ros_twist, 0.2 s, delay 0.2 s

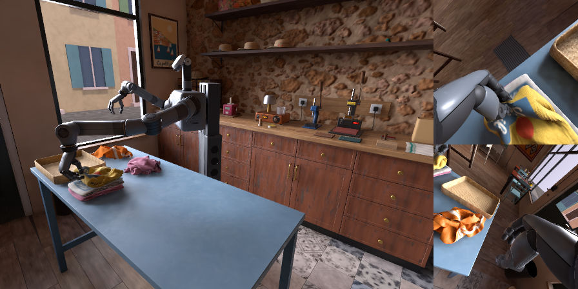R 505 -378 276, 1 1 -100, 94 35 1, 36, tips 17 20 123, 26 73 125, 6 73 125, -15 73 121. L 668 354 99, -49 -28 -83, -72 -41 56, 0, tips 10 -35 123, 24 -49 124, 6 -52 126, -13 -47 121. Base. Camera 432 1483 562, -36 -88 -30, -93 37 2

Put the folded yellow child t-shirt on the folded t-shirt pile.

right_twist: {linear: {x: 0.000, y: 0.000, z: 0.000}, angular: {x: 0.00, y: 0.00, z: 0.00}}
right_gripper: {position: 0.036}
right_thumb: {thumb_x: 0.000, thumb_y: 0.000, thumb_z: 0.000}
right_index: {index_x: 0.000, index_y: 0.000, index_z: 0.000}
right_middle: {middle_x: 0.000, middle_y: 0.000, middle_z: 0.000}
right_ring: {ring_x: 0.000, ring_y: 0.000, ring_z: 0.000}
left_twist: {linear: {x: 0.006, y: 0.005, z: -0.029}, angular: {x: 0.00, y: 0.00, z: 0.00}}
left_gripper: {position: 0.000}
left_thumb: {thumb_x: 0.000, thumb_y: 0.000, thumb_z: 0.000}
left_index: {index_x: 0.000, index_y: 0.000, index_z: 0.000}
left_middle: {middle_x: 0.000, middle_y: 0.000, middle_z: 0.000}
left_ring: {ring_x: 0.000, ring_y: 0.000, ring_z: 0.000}
cmd_vel: {linear: {x: 0.000, y: 0.000}, angular: {z: 0.00}}
